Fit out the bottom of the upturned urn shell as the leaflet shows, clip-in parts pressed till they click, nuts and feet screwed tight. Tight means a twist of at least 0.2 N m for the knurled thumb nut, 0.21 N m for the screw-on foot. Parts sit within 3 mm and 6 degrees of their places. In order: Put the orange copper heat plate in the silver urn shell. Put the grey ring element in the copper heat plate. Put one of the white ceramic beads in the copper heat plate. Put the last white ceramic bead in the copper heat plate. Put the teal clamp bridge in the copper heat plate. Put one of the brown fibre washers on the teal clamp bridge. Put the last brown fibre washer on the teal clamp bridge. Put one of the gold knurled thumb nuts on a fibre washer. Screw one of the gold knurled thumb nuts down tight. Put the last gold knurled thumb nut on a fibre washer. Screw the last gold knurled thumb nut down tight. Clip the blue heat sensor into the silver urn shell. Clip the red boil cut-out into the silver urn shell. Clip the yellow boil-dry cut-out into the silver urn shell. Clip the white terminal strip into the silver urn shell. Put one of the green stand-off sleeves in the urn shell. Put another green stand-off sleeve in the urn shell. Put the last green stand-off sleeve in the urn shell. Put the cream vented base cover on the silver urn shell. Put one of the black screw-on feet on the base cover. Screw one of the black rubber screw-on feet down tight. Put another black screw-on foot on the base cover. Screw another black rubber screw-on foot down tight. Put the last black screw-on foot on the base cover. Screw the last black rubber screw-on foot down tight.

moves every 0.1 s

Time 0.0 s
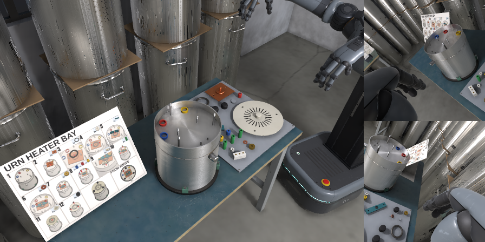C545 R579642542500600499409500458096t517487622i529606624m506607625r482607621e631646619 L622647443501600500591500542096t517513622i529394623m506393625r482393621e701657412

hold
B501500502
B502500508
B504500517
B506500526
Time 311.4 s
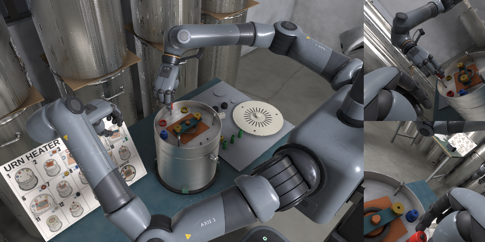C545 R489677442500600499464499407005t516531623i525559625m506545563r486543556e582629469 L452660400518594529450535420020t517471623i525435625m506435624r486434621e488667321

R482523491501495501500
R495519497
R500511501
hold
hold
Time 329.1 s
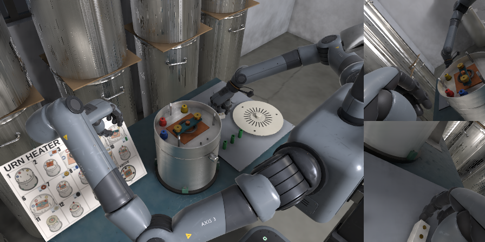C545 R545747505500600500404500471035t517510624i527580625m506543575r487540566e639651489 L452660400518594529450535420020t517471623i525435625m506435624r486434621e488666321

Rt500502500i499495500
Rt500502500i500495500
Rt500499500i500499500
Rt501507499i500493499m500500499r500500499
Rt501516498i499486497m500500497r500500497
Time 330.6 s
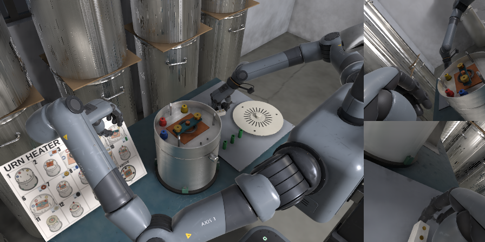C545 R544740505500600500404500471030t515513623i526575625m506544565r487541558e640648490 L452660400518594529450535420020t517471623i525435625m506435624r486434621e488666321

R485459505500498500500m500501498r500501499e495482502
R476456508500496500500e488486501
R471455509499495500500e481489501
R471455503499495500500t505523497r500501499
R473453496500495500500
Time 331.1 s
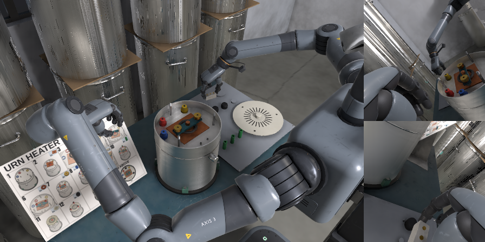C545 R531716508500600500407500463030t515513624i526575625m506545564r486542557e633641491 L452660400518594529450535420020t517471623i525435625m506435624r486434621e488666321

R478453485500495500500
R483456474500495500500e492479499
R488458467500495500500
R490459464500495500500
R491461463500496500500
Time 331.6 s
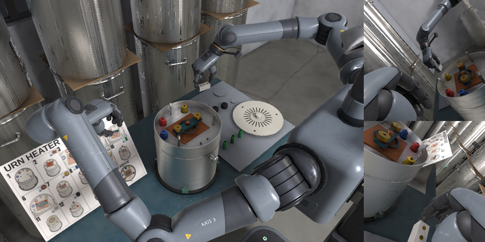C545 R522692492500600500411500454030t516513624i526575625m506545564r486543556e630630490 L452660400518594529450535420020t517471623i525435625m506435624r486434621e488666321

R492462461500495500500
R492465459499495499500
R493469456499495499500e493482496
R494475452500495500500
R496481450500495500500
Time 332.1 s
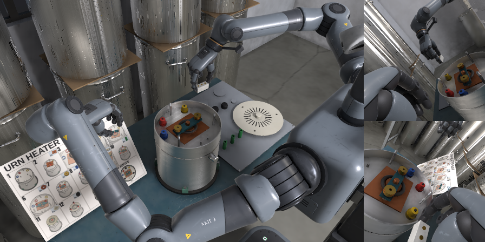C545 R518675468500600501416501446030t516513624i526575625m506545564r486543556e627621488 L452660400518594529450535420020t517471623i525435625m506435624r486434621e488666321

R498489448499495500500
R500495447499495500500
R501501446499495500500e488491496
R502504445500495500500e486490495
R502505445500495500500e482493494
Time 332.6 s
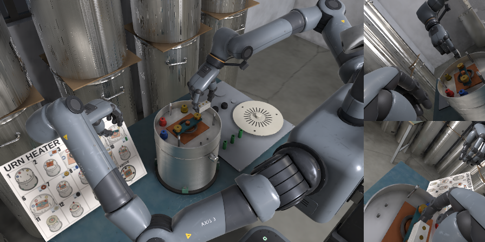C545 R519674438501600501421501438030t516513624i526575625m506545564r486543556e621616486 L452660400518594529450535420020t517471623i525435625m506435624r486434621e488666321

R502507447500495500500e481495494
R502515453500496501500e480498494
R502524463499497501500e481503495
R501525479499498500500
R501521492
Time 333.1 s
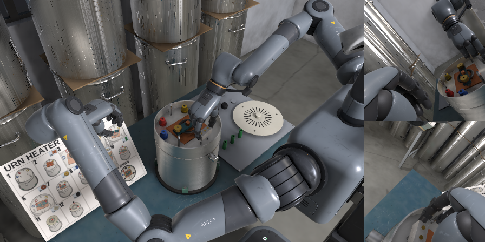C545 R519684418501600500425500434030t516513624i526575625m506545564r486543556e611616483 L452660400518594529450535420020t517471623i525435625m506435624r486434621e488666321

R500512499
hold
hold
hold
R501501500500501500500
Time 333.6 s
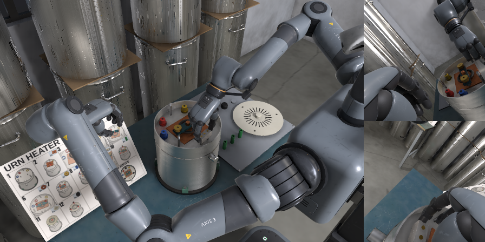C545 R519686418500600500425500434030t516513624i526575625m506545564r486543556e610618483 L452660400518594529450535420020t517471623i525435625m506435624r486434621e488666321

R501502501499504500500
R500502501498506500500
R501502501498507500500
R501503501499506501500
R500505501
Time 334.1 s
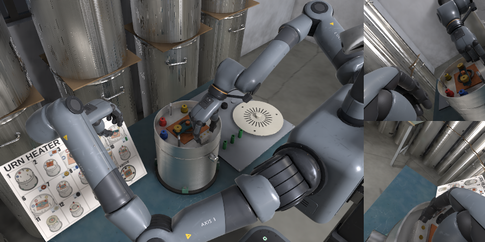C545 R519688418499600497418498442030t516513624i526575625m506545564r486543556e611618484 L452660400518594529450535420020t517471623i525435625m506435624r486434621e488666321

R500506500500501500500
R500506500
R500505500
R501505500
R501505500
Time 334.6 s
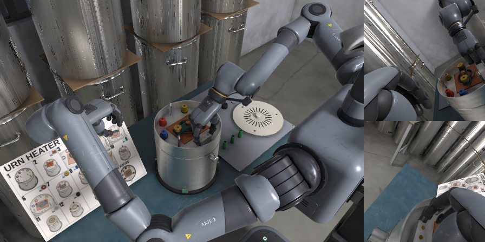C545 R519691418500600497418498442030t516513624i526575625m506545564r486543556e611620484 L452660400518594529450535420020t517471623i525435625m506435624r486434621e488666321

R500506500
R500507500
hold
R500506501
Rt505522496
R499500500500500500500
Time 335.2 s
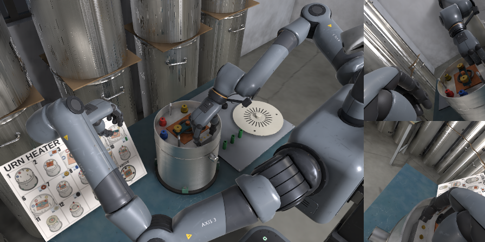C545 R519691418499600498418498442030t517513624i526575625m506545564r486543556e611620484 L453660400518594529450535420020t517471623i525435625m506435624r486434621e488666321

hold
hold
R500501500
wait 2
Rt504521497i498480495
Rt502510499i499490498
R500501501t500499500i500500501
Ri500501500
Rt500499500i500502500
Rt500498500i500502499
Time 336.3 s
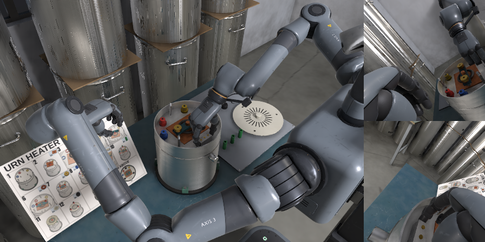C545 R519691418499600498418498442034t517511623i526577625m506545564r486543556e611620484 L452660400518594529450535420020t517471623i525435625m506435624r486434621e488666321

Rt500497500i500503500
Rt500497500i500503500
Rt500499500i500503500m500500502r500499502
R501494499t500501500m500500506r500499505
R501484499i500499500m500499509r500498509
R500472500t500507500i499493500m500499509r500498508
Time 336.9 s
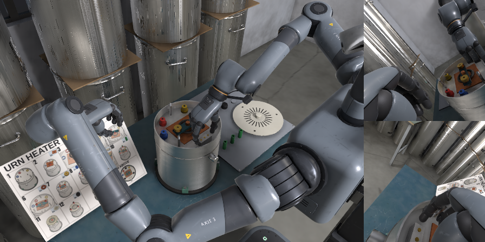C545 R519687418499600497418498443036t517509623i527580625m506544571r487541563e611619484 L452660400518594529450535420020t517471623i525435625m506435624r486434621e488666321

R500462500500501499500t500512500i499488500m500500506
R506463508500502499500t500512500i499489500
R514471521500503500500t500510500i499495500e529487503
R522482533500504500500t500499500i500498500e538493505
R527491541500504500500t500506499i499491498m500500498r500501499e544498505
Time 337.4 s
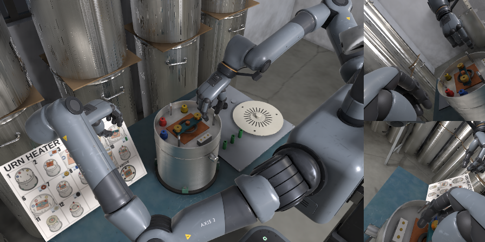C545 R526671429499600498415498447019t517521624i526569625m506544575r487540566e624612485 L452660400519594529450535420020t517471623i525435625m506435624r486434621e488666321

R528497543500504500500t500502500i500499500m500499500r500500501
R528499543500504499500t501506499i500496499r500501500
R528502543500504499500t501512498i499491498m500500498r500500498
R528506543500505499500t500500501i500503500m500501500r500500501
R526516539501505499500t499497501i500505501r500500501
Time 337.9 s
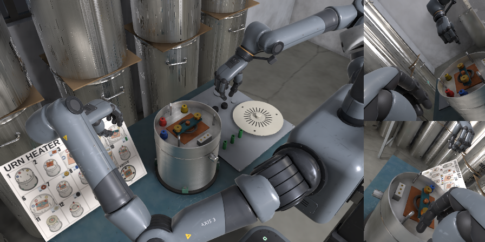C545 R542673453499600498411498455008t517529623i525563624m506544573r487540566e649615485 L452660400519594529450535420020t517471623i525435625m506435624r486434621e488666321

R522529533501505499500m500500502
R514540524501505499500t500497500e514510499
R507548513501505499500e502510502
R503551505501505499500
R501552501501504500500
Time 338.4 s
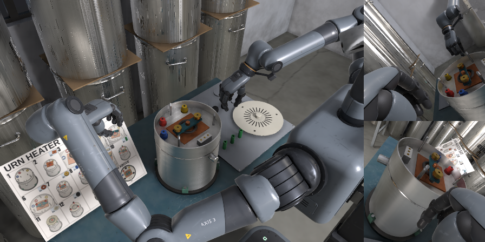C545 R548697462501600499407500463015t517524624i525568625m506544575r487540567e655621485 L452660400518594529450535420020t517471623i525435625m506435624r486434621e488667321

R500553500501504500500
R500552500501504500500
R500550499501504501500
R500549499500504501500
R500541499500503500500
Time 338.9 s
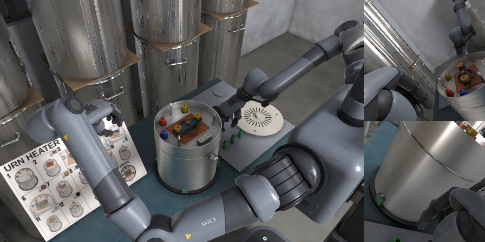C545 R548725461501600499405501470015t517524624i525568625m506544575r487540567e650637488 L452660400518594529450535420020t517471623i525435625m506435624r486434621e488666321

R499527499501502501500
R499515499501502501500
hold
hold
R500500500
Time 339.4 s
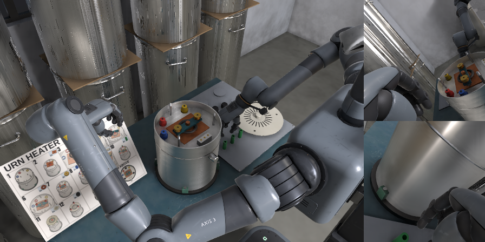C545 R547730461500600500404500472015t517524624i525568625m506544575r487540567e649643489 L452660400518594529450535420020t517471623i525435625m506435624r486434621e488666321

R498506497
R497512493
R497518493
R498521494
R499520497
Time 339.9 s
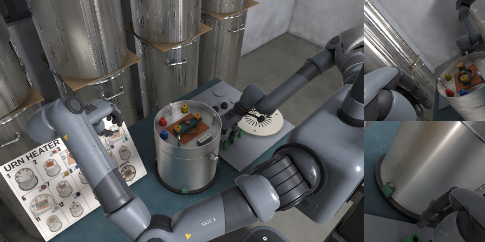C545 R546739458500600500404500472015t517524624i525568625m506544575r487540567e647650489 L452660400518594529450535420020t517471623i525435625m506435624r486434621e488666321

R500515499
R500508500
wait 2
Rt500504500i500498500
Rt500506500i500496500
hold
